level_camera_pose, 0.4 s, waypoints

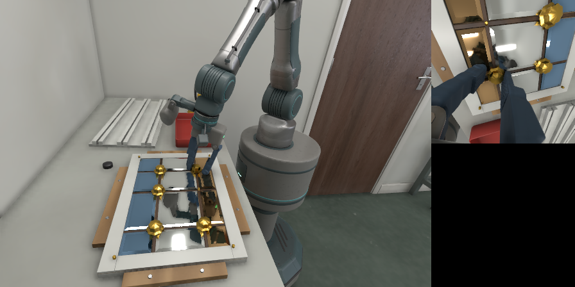R -38 372 546, -19 98 5, -95 -20 25, 34. Base. Camera 405, 4 48 88, 100 -8 0
R490593387481598505405480525034 B500500500

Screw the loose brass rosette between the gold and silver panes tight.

R490593384481598492410479461034
